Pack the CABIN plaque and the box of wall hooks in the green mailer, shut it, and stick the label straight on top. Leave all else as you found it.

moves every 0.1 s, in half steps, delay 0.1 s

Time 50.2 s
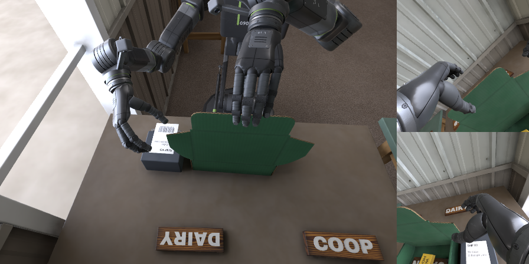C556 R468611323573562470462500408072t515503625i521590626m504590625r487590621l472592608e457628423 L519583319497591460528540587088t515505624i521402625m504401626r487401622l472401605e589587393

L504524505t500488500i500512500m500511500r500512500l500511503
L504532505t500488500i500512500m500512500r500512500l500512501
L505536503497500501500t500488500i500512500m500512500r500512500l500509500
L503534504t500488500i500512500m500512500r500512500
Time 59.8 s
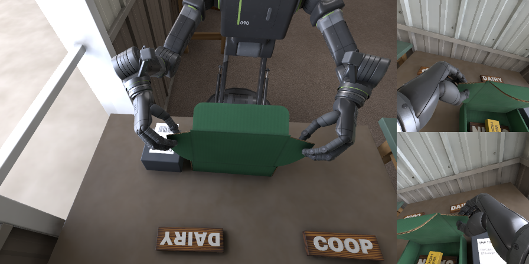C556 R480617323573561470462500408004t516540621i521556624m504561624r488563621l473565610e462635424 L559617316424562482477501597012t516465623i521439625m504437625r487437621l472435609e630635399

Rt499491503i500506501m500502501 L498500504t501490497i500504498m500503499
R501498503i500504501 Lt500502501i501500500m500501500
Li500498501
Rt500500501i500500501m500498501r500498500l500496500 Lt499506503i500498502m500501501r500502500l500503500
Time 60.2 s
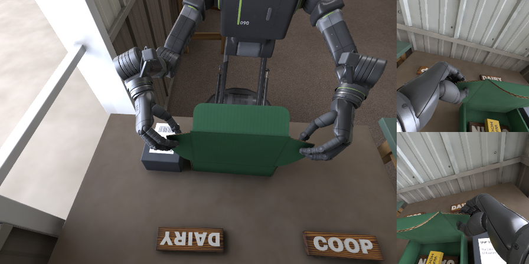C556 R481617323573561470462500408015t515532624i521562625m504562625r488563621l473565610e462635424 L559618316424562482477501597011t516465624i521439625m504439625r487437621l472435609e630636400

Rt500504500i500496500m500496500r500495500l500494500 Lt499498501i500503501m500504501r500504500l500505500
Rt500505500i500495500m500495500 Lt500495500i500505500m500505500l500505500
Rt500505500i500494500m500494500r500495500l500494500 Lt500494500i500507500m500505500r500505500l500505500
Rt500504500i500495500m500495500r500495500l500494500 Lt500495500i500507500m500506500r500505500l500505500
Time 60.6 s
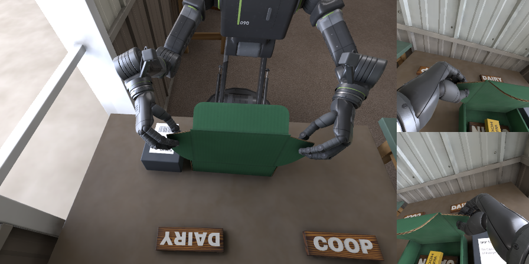C556 R480617323573561470462500408007t515536624i521558626m504558625r487559622l473559610e462635424 L559618316424562482478501597005t515464625i521443626m504443625r487440621l472440609e630636400

Rt500499500i500494500m500495500r500501500l500494500 Lt500499500i500506500m500505500r501500500l500505500
Rt500501500r500499500l500495500 Lt500498499i500503499m500501499r501501500l500506500
Rt500506498i500498499m500499499r500498499 Lt501492497i500503498m500501498r501501499l500506500
Rt501513496i500496497m500498498r500498499 Lt501486495i499505497m500502498
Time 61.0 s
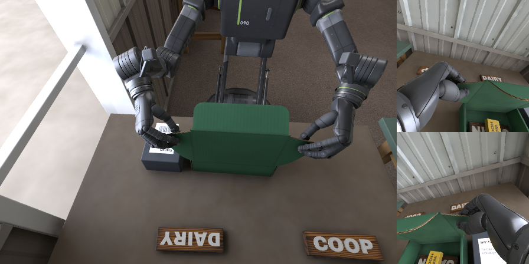C556 R480617323573561470462499407002t515536625i521552625m504554626r487558622l473552610e462635424 L559618316424562482478501597001t515463625i521448625m504445625r488441622l472447609e630636400

Rt501516495i500495497m500497498r500498499 Lt502484494i499506497m500504498r500502499
Rt501514495 Lt501486495
R501498507500506500500m501495498l500499500 L502498505500494500500i500507497
R502498510500514500500i499494498 L502498510500486500500
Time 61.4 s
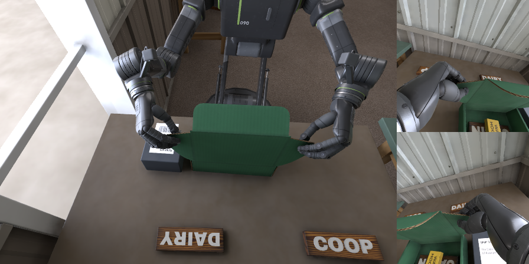C556 R481617323572561468460499409000t515539624i521552625m504555625r487558622l473552610e462636424 L559618316424562480475501597000t515461624i521448625m504445625r488442621l472449609e630636400

R503498515500526500500 L499498515502476501500e497506501
R503498520501534498500t501512496r501497499 L497496519502468501500
R507498522501538498500 L498496521500462500500
R509498522500540500500 L494496524499460502500
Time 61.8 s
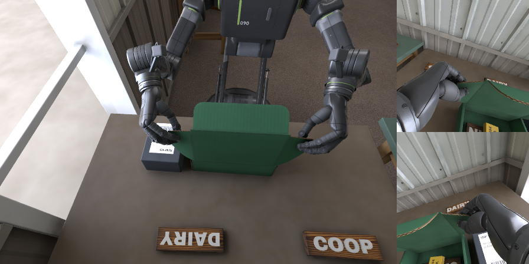C556 R481617326563561451439500421000t515539624i521551625m504555625r488559622l473551610e463642427 L559618319431562463453501588000t514461624i521448625m504444625r488440622l472449609e628638400

R513500523500538500500 L492496525499462502500
R518500525501538498500 L486498527499462502500
R526500525501538498500 L481498528502460501500t503487496i499505498m501506497
R530502525500540500500 L474500529502460501500
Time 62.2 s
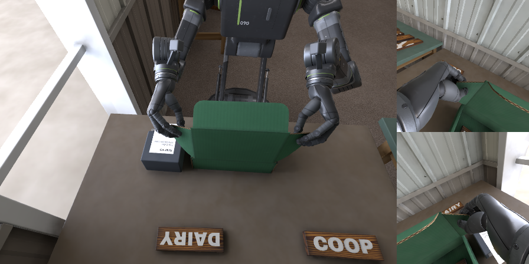C556 R483617330549561437421500438000t515540624i521552625m504555625r488558622l473551610e467647428 L558618323441561447433501574000t514460624i521448625m504444626r487440622l472449609e621639399

R537502524500538500500e536510492 L467500528500462500500e441492488
R540504523500534500500e525502491 L465502529497466501500t503489496i499508497r500503499e442490490
R542506524498528499500t502510497i499492497r500499500e512500495 L464504531497472501500
R539510525496522498500e512508499 L466508532496478500500
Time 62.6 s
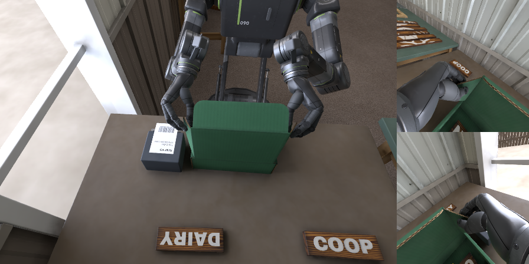C556 R489618334531560426408499460000t516540624i521554625m504553625r488555621l473551610e472648427 L553618329456560433416501555000t516459624i521445626m504446625r488443621l472449609e610638398

R531516527494514499500 L475514532495486502500
R526522529493506501500t500510496i500492497m500498499 L481520533493494501500t501489496i500509497m500502499
R520528531493502501500 L489524535493498501500
R516532531493498501500 L491528534492500498500
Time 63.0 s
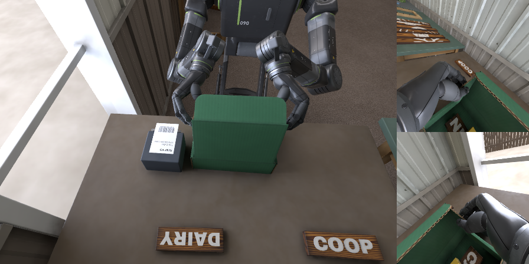C556 R492620340524554420405497469000t517540624i521556626m504553625r488555621l473551610e473654430 L550621335462555426412503547000t517460624i521444626m504447624r488444621l472449609e606642399

R512534529495496502500 L493532530492502498500
R511536526495496502500t498509497e502540539 L494536529493504501500t499489496
R510540523493496501500 L496538525493504501500
R510542521493496501500 L497540523494504499500
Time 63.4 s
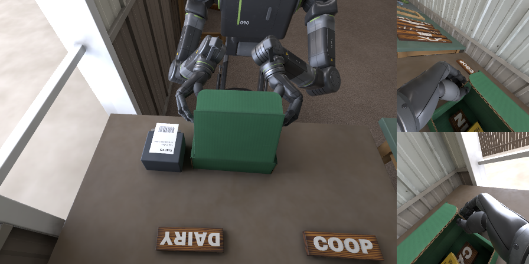C556 R493626346524549416405494469000t518540624i522557626m504553625r488555621l473551610e473661438 L550626341462549421412506546000t517459624i522444626m504447624r488444621l472449609e610648403

R506542519495496502500 L499542520494506499500e525526517
R503538515495494502500 L501538516494506499500e527522516
R503532513496494500500 L501530512495506497500
R501522507497496501500 L500522509
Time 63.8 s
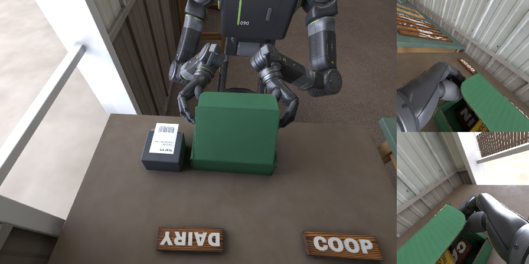C556 R493633350525543414406491468000t517540624i522556626m504553625r488555621l473551610e470667447 L551633345460544419413509548000t516460624i522444626m504446624r488444621l472449609e614653406

R503514504t498509496i499488495 L500514504499504497500
Lt498490496i499511496m500501500
hold
R504504500502496501500i499490496m500499499 L500504500503502499500
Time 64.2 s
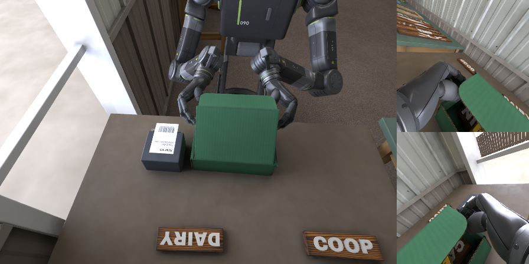C556 R493634350525543413406491468000t516539624i522555625m504553625r488555621l473551610e470668448 L551634345460543419413510548000t516460624i522444626m504447625r488444621l472449609e616654407

hold
Li498512496
Rt498508498i499492498m500499500 L498502499
Rt499503499i499497499
Rt500499500i500501500m500501500r500501500l500501500
Rt500499500m500501500r500502500l500502500
Rt500498500i500502500m500502500r500503500l500503500
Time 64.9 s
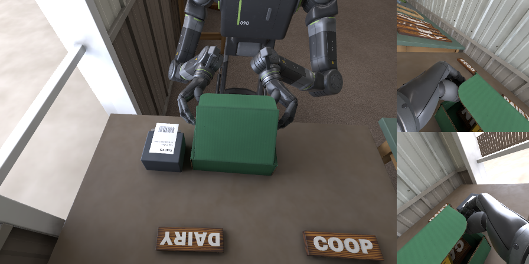C556 R493634351526543413406491467002t516539624i522557626m504554625r488556621l473551610e470668449 L551634345460543419413509548000t515460624i520445626m504447625r488444621l472449609e615654407

Rt500497500m500503500r500503500l500503500
Rt500494500i500505499m500508500r500506500l500506500
Rt499488500i500511499m500513500r500510500l500517500
Rt499483500i500518498m500517500r500510500l500521500
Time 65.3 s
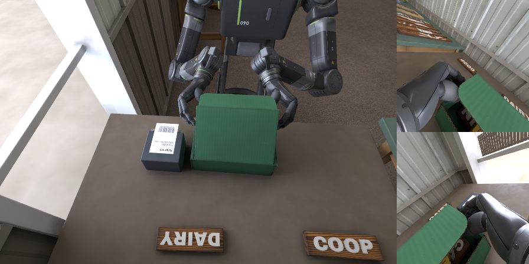C556 R493635350526544414406491467010t516535624i522561625m504559625r488561621l473556610e470668449 L551634345460543419413509548000t515461624i520445626m504447625r488444621l472449609e615654407

Rt499481501i499519500m500518501r500513501l500521500
Rt500480500i499517500m500517500r500516501l499519500
Rt500483500i499514501m500516500r500520500l500515499
Rm500511500r500514500
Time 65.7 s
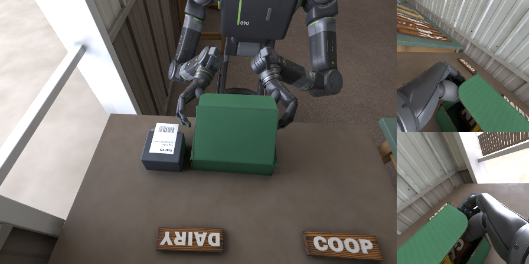C556 R493635350527544414406491466054t515513625i521583625m504581625r488578622l472584610e470668448 L551634345460543419413509548000t515461624i520445626m504447625r488444621l472449609e615654407

Rr500509500l501504499 Li500512495m500500501
Ri500501500l500503499
hold
R501498503
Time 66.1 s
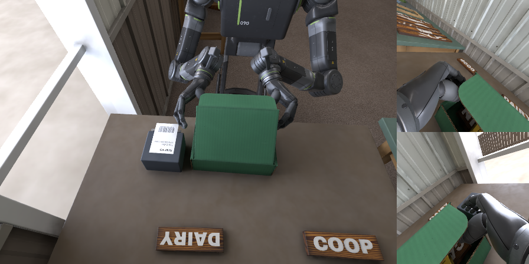C556 R493635350527544414406491466070t515504624i521589626m504589625r488590622l473590609e470668448 L551634345460543419413509548000t515461624i521445626m504446625r488444621l472449609e615654407

R499498515
R496498529
R490496546
R480492557e474506534
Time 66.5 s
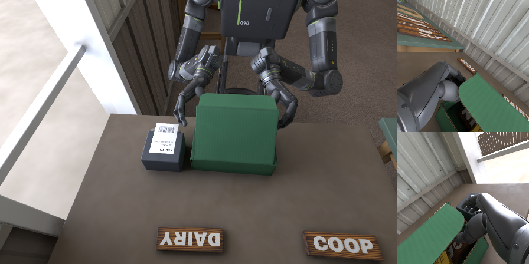C556 R492634356527544414406491466070t515504624i521589625m504589625r488590622l473589609e468670452 L551634345460543419413509548000t516461624i521445626m504446626r488444621l472449609e615654407

R464484551e461498532
R454476541503498504500
R467464533509490509500
R492456528514482516500
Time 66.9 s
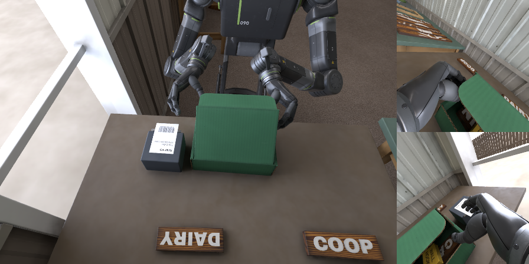C556 R485631364527545415407490465070t515504624i521589625m504589625r488590622l473589609e460668456 L551634345460543419413509548000t516461624i521445626m504446626r488444621l472449609e615654407

R519450519519476524500
R538446513524470528500
R547448504526468529500e488432424
R548452498526468529500e497428424
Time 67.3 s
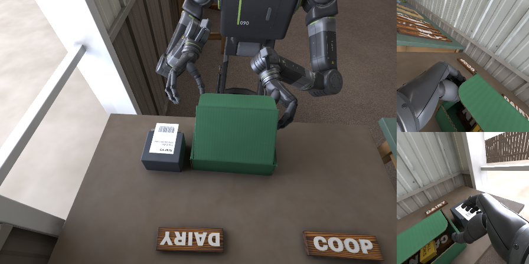C556 R490622368532562429417482447070t515504624i521589625m504589625r488590622l473589609e456656444 L551634345460543419413509548000t516461624i521445626m504446626r488444621l472449609e615654407

R548458491524468528500e506430427
R550462486524468528500e514432429
R553466480526468529500e521430434
R555472477526468529500e525430443
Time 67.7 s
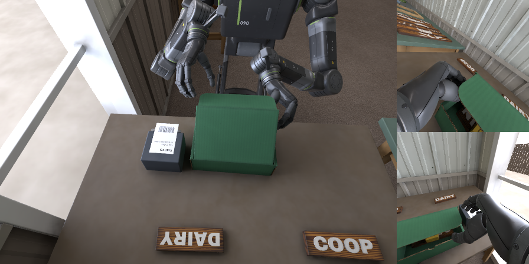C556 R500614366532580449436478426070t515504624i521589625m504589625r488590622l473589609e458642429 L551634345460543419413509548000t516461624i521445626m504446626r488444621l472449609e615654407

R557478473524468528500e517422450 Lt497489496m500501499
R559486470524468528500e506414458
R560492466525470526500e506410463 Lm500503498
R561498464525470526500e515412467 L499502502
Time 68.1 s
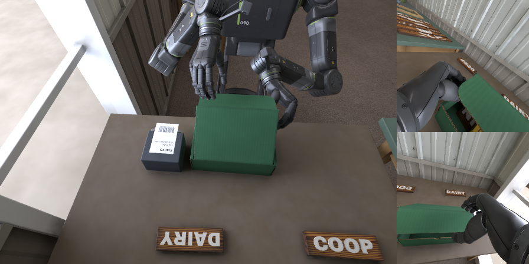C556 R512611361523593472460483410070t515504624i521589625m504589625r488590622l473589609e461624419 L551634345460543419413509548000t515461624i521445626m504447625r488444621l472449609e615654407

R562508462523470525500e525418470
R564512463521470524500e537432472
R556516470518474523500e547454475
R547514475515480519500e543464482
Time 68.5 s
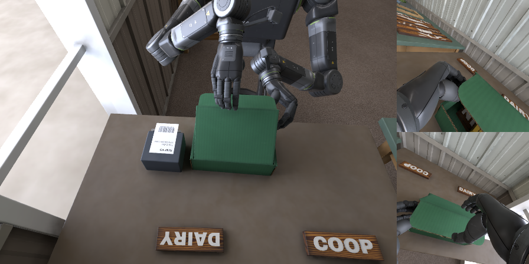C556 R524614353508599493482494402070t515504624i521589625m504589625r488590622l473589609e468610413 L551634345460543419413509548000t515461624i521445626m504448624r488444621l472449609e615654407

R533512483510486512500e529472488
R521506490505492507500e514478494 Lm500501499
R508504497e504490497
hold
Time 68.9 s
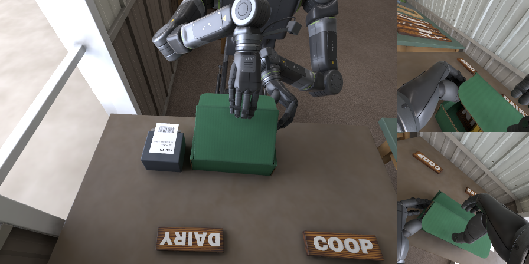C556 R529616350500600500491500400070t515504624i521589625m504589625r488590622l473589609e472605412 L551634345460543419413509548000t515461624i521445626m504448624r488444621l472449609e615654407

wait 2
Lt499495498i499506498m500501500
Lt501500500i500501500m500500501
Lt500501500i500499500m500499500r500499500l500499500
Lt500501500i500498500m500498500r500498500l500498500
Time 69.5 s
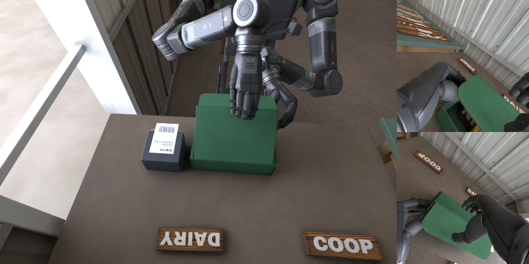C556 R530616350500600500491500400070t515504624i521589625m504589625r488590622l473589609e472605412 L551634345460544419413509548002t516462624i521444626m504447625r488443621l472449609e615654407

Lt499502500i500498500m500497500r500497500l500497500
Lt499503500i500498500m500496500r500496500l500496500
Lt499509500i500491499m500491500r500491501l499488500
Lt500513500i500485498m500486500r500486501l499483500
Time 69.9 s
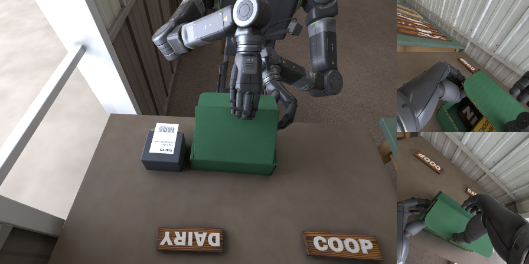C556 R530616350500600500491500400070t515504624i521589625m504589625r488590622l473589609e472605412 L551635345460544420413509549009t515466624i521440626m504442624r488438621l472444609e616654407

Lt500517500i500482499m500485501r500487501l500480500
Lt500519500i500483500m500484501r500485500l499483501
Rt499500500 Lt500519500i500484501m500482501r500482500l500479500
Lt500519500i500484500m500481500r500479500l501484499
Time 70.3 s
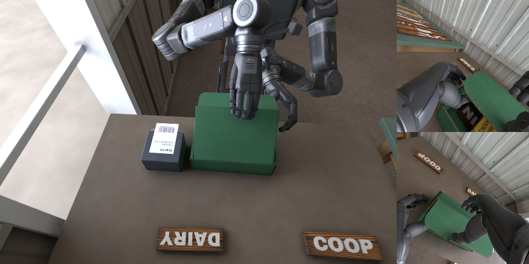C556 R529616350500600500491500400070t515504624i521589625m504589625r488590622l473589609e472605412 L551635345460544420413509549051t515487625i521419625m504423626r487420622l471419611e616654407

Lt500519500i500483500m500479500r500480500l501485496
Lt500518499i500482499m500480500r500484500l501487494
Lt500513499m500485500
Rt500500501 Li500493499r500493500
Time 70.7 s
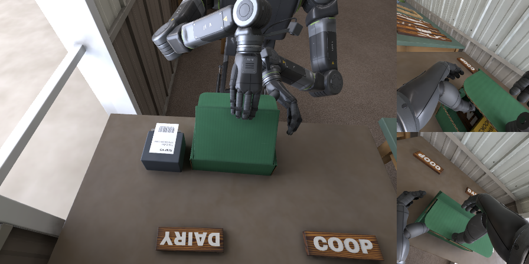C556 R530616350500600500491500400070t515504624i521589625m504589625r488590622l473589609e472605412 L551635345460544420413509549093t515507624i521399625m504400626r487399622l473405607e616654407

Ll499494497
Ll499494497
hold
Ll499496498
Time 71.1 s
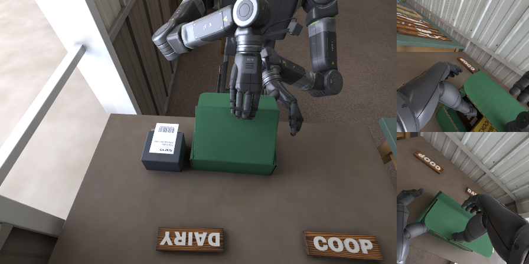C556 R530616350500600500491500400070t515504625i521589625m504589625r488590622l473589609e472605412 L551635345460544420413509549096t515511623i521395624m504395626r487394622l473399604e616654407

Rt500500499
hold
hold
hold
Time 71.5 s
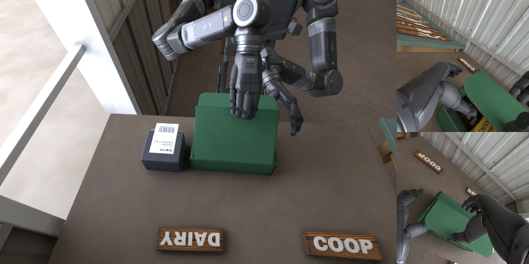C556 R530616350500600500491500400070t515504624i521589625m504589625r488590622l473589609e472605412 L551635345460544420413509549096t515511623i521395624m504395626r487394622l472396602e616654407

L503498508
L505496521
R500502500 L516494535
R500504500 L530492542
R500504500 L549490536e544502511
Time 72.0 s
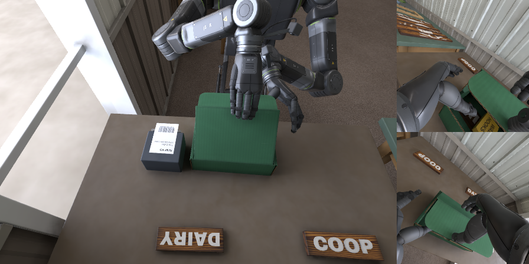C556 R529617350500600500491500400070t515504624i521589625m504589625r488590622l473589609e472605412 L553634350460544420413509549096t515511623i521395624m504395626r487394622l472396602e618656409

R500504500 L565488522e562496512
R499504502 L576488506e570494516
L576488492e573492520
R499500502 L564490481501506498500e571486519
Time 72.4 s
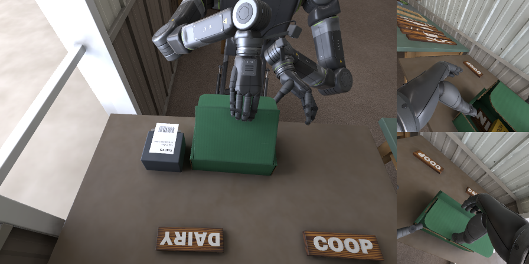C556 R529618350500600500491500400070t515504624i521589625m504589625r488590622l473589609e472606412 L567632353459544420413509549096t515511623i521395624m504395626r487394622l472396602e632654412

Rt500500501 L546494476504516493500
L521498473505530487500
L497498467507542483500
L482500461507548481500
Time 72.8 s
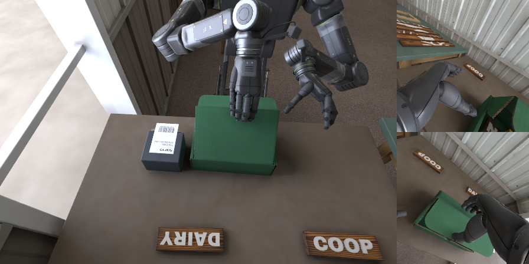C556 R529618350500600500491500400070t515504625i521589625m504589625r488590622l473589609e472606412 L575632348451549428423513562096t515511623i521395624m504395626r487394622l472396602e646650415

R499498502 L473496457507550481500e541454494
L470496453508550480500
Rt500500499 L468496449508552480500
L468498449508552480500
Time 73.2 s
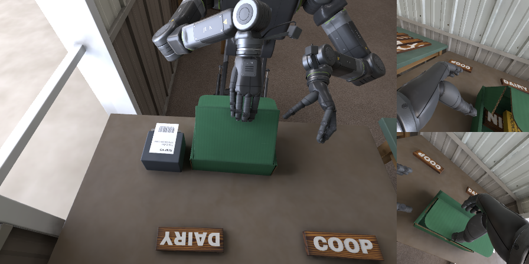C556 R530618350500600500491500400070t515504625i521589625m504589625r488590622l473589609e472606412 L568632338436562455456518588096t515511623i521395624m504395626r487394622l472396602e652640413

L466500449508552480500
L465502450508552480500
Rt501500500 L466508453508552480500
L466514457508552480500
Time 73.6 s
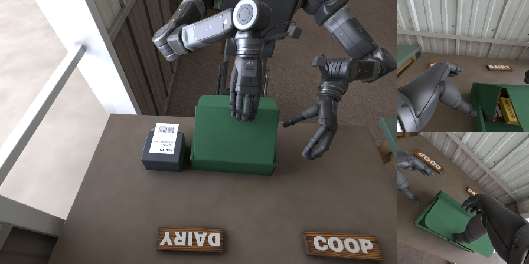C556 R530618350500600500491500400070t515504624i521589625m504589625r488590622l473589609e472606412 L562634329434572481489516598096t515511623i521395624m504395626r487394622l472396602e649631406

L467520465508552480500
L467528472508550480500
L470536480507550481500
L476542490507548483500
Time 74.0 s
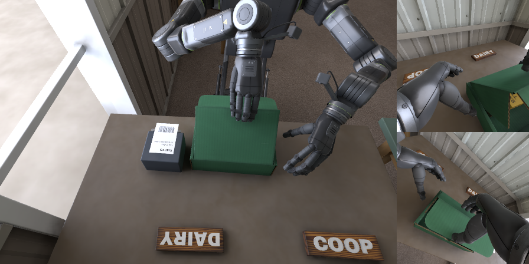C556 R530618350500600500491500400070t515504624i521589625m504589625r488590622l473589609e472606412 L555640323444582512531507595096t515511623i521395624m504395626r487394622l472396602e638625398

L480542499505542482500
L486536506503532486500
L490524506502520492500
L495514504502510496500
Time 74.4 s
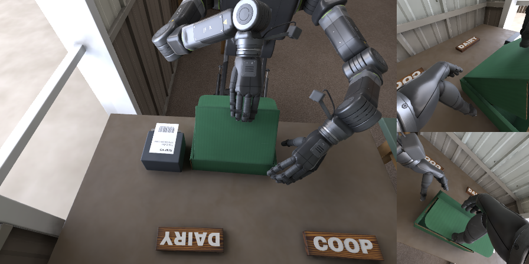C556 R529618350500600500491500400070t515504624i521589625m504589625r488590622l473589609e472606412 L553648323456586526552501585096t515511623i521395624m504395626r487394622l472396602e629624395

Rt500501501 L500504504501504498500
hold
hold
hold
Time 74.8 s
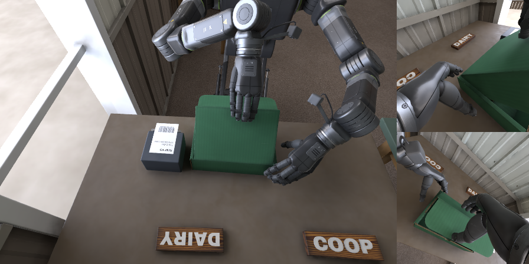C556 R529618350500600500491500400069t515505625i521589625m504589625r488590622l473589609e472606412 L553649324458586528555500584096t515511623i521395624m504395626r487394622l472396602e628624395

hold
hold
L497498501
R498500504t500500499
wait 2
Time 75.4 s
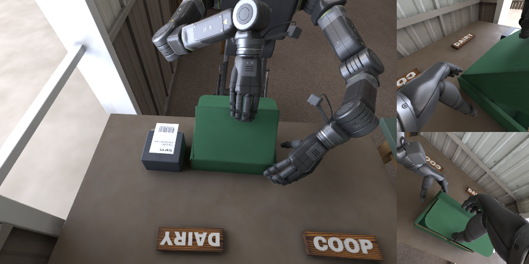C556 R529618350500600500491500400069t515505624i521589625m504589625r488590622l473589609e471606412 L553649323458586528555500584096t515511623i521395624m504395626r487394622l472396602e628624395

R497498501
L498498504
R498496499t499499500 L496498507
R499494497 L494498511498500499500
R499494493500500500500 L491498513
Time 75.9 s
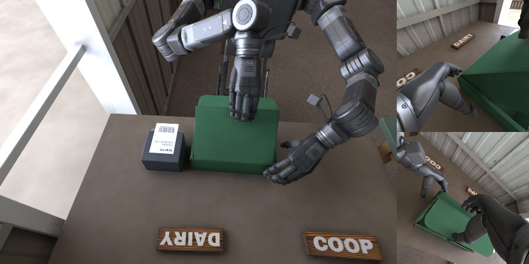C556 R529618349500600500491500400070t515504624i521589625m504589625r488590622l473589609e472606412 L552650324458586528555500584096t515511623i521395624m504395626r487394622l472396602e628624395

R499496493e500488500 L490500515
R500504496t500501501e495488502 L494500512
R497514501t500502501e489494503 L497498510
R499522506t500503501
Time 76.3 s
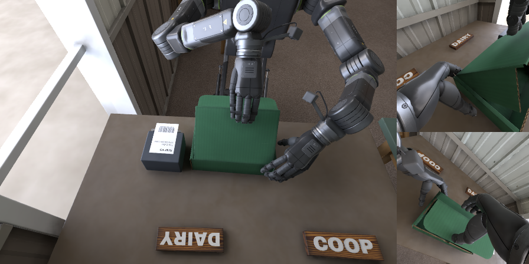C556 R529618348500600500491500400072t514502624i521589625m504589625r488590622l473589609e471604412 L551650326458587527555500584096t515511623i521395624m504395626r487394622l472396602e629625395

R500526509
R499526511t500502500
R499526511t501502500 L499496506
R499526506496500500500t501500500r500499500l499501500 Li500501500
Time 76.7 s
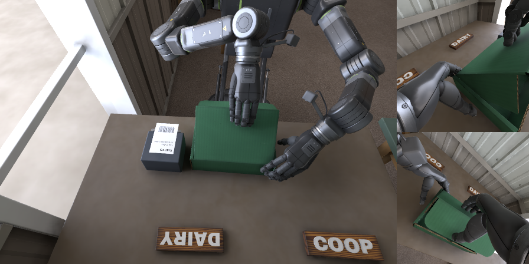C556 R529623349500600500491500400070t515504625i521589625m504589625r488590622l473589609e469607413 L551650326458587527555500584096t515511623i521394624m504395626r487394622l472396602e629625395

R498528504491500500500t500505500i500496500m500498500r500494500l499496500
R498528499488500501500t500507500m500497500 L498498504i500502501
R498528495488500501500i500497500l500497500 L498498504
R497530492490500502500i500499500 Li500502501
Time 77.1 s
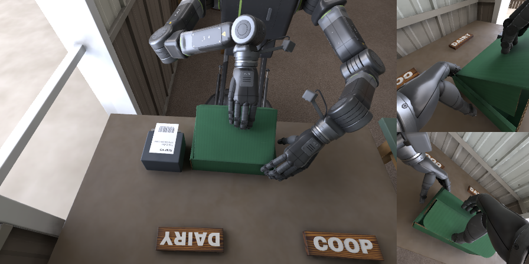C556 R529629349500600492491492401069t514504624i521587625m504588625r488584622l472585609e467611414 L551650327458587527555500584096t515511623i521393624m504395626r487394622l472396602e630626396

R497530492493500501500 L500498504
R497532496493500501500
R498532504488502501500t500505500i500500501m500499500 Li501504502
R499532511481502502500t500503500i500501500 Li501505502
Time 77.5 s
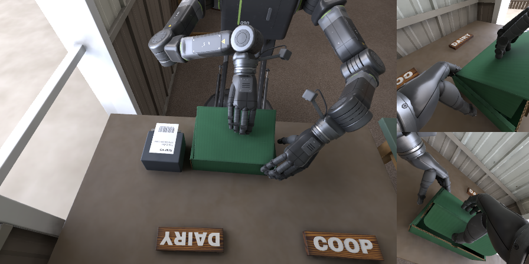C556 R529633347499599486491486401070t514503624i521587625m504589625r488584622l473586609e465615415 L551650327458587527554500584096t515511623i520393624m504395626r487394622l472396602e630626396

R498532512479500501500t500503500m500499500
R499526511484500501500t501502501 Li501505502
R498520508488500501500m500500501 Li501506502
Rr500500499
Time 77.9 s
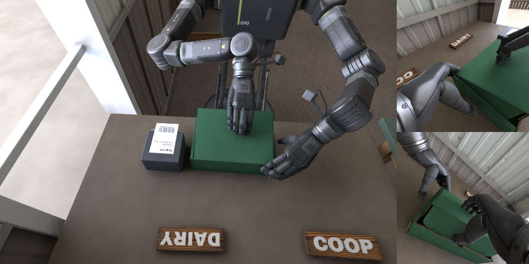C556 R529639349498596471492471405074t515500624i521589625m504589625r488584622l473586609e462620418 L551650327458587527554500584096t515511623i521394624m504395626r487394622l472396602e630626396

R499506502t500509500i500499500m500499500 Li501506502
Rt500511500i500498500m500497500
Rm500498500r500499500
hold
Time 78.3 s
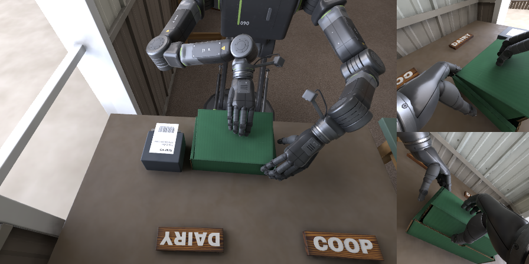C556 R529639349498595470492470405072t514502624i521589625m504590625r488585621l473586609e462621418 L551650327458587527554500584096t515511623i521394624m504395626r487394622l472396602e630626396

Rt500508501
hold
Rt500506500i500499500
R498504504t500502500m500499500r500499500 L498498504i501506502
R498506508t500499500i500501500m500501500r500501500l500501500
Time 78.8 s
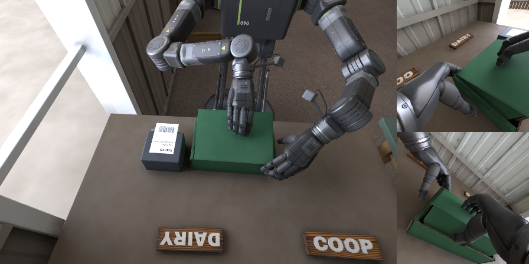C556 R530639350498595470492470405073t514501624i521589625m504590625r488585621l473586609e462621418 L551650327458587527554500584096t515511623i521395625m504395626r487394622l472396602e630626396

R500510513500500500500t500499500i500501500m500502500r500502500l500502500 L499498502
R500514518t500499500i500502500m500502500r500502500l500501500
R499520520500500500500t500498500i500502500m500502500r500502500l501500500 L500498500
R501526521500500500500t500494500i500506500m500504500r500506500l500506498 Li500501500
